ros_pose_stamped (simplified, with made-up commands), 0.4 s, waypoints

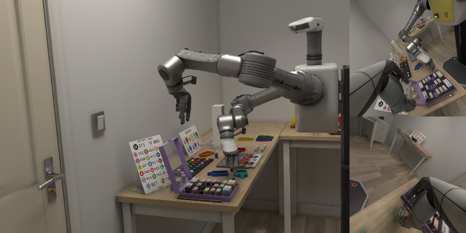R 398 135 64, 0 0 -100, -36 93 0, 29, tips 13 19 134, 16 82 135, 7 47 80, -11 43 71. L 523 391 347, 1 0 -100, -8 100 0, 29, tips 14 -20 134, 17 -82 136, 7 -47 80, -11 -43 71. Base. Camera -16 1855 609, 37 -92 -16, -93 -36 -6
right_pose: {position: {x: 0.3975, y: 0.1349, z: 0.0643}, orientation: {x: -0.184, y: 0.983, z: 0.001, w: 0.002}}
right_gripper: {position: 0.0290}
right_thumb: {thumb_x: 0.0134, thumb_y: 0.0192, thumb_z: 0.1340}
right_index: {index_x: 0.0161, index_y: 0.0821, index_z: 0.1354}
right_middle: {middle_x: 0.0070, middle_y: 0.0468, middle_z: 0.0803}
right_ring: {ring_x: -0.0105, ring_y: 0.0433, ring_z: 0.0709}
left_pose: {position: {x: 0.5229, y: 0.3909, z: 0.3472}, orientation: {x: -0.039, y: 0.999, z: -0.002, w: 0.004}}
left_gripper: {position: 0.0289}
left_thumb: {thumb_x: 0.0135, thumb_y: -0.0195, thumb_z: 0.1336}
left_index: {index_x: 0.0168, index_y: -0.0819, index_z: 0.1355}
left_middle: {middle_x: 0.0069, middle_y: -0.0473, middle_z: 0.0800}
left_ring: {ring_x: -0.0108, ring_y: -0.0433, ring_z: 0.0713}
base: {forward: 0.0000, left: 0.0000, turn_left: 0.000}

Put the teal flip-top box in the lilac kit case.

right_pose: {position: {x: 0.4015, y: 0.1323, z: 0.0345}, orientation: {x: -0.148, y: 0.989, z: 0.000, w: 0.001}}
right_gripper: {position: 0.0289}
right_thumb: {thumb_x: 0.0133, thumb_y: 0.0188, thumb_z: 0.1340}
right_index: {index_x: 0.0161, index_y: 0.0821, index_z: 0.1353}
right_middle: {middle_x: 0.0070, middle_y: 0.0468, middle_z: 0.0804}
right_ring: {ring_x: -0.0106, ring_y: 0.0436, ring_z: 0.0706}
left_pose: {position: {x: 0.5229, y: 0.3912, z: 0.3471}, orientation: {x: -0.039, y: 0.999, z: -0.002, w: 0.004}}
left_middle: {middle_x: 0.0069, middle_y: -0.0473, middle_z: 0.0801}
left_ring: {ring_x: -0.0107, ring_y: -0.0432, ring_z: 0.0717}
base: {forward: 0.0001, left: -0.0001, turn_left: 0.000}
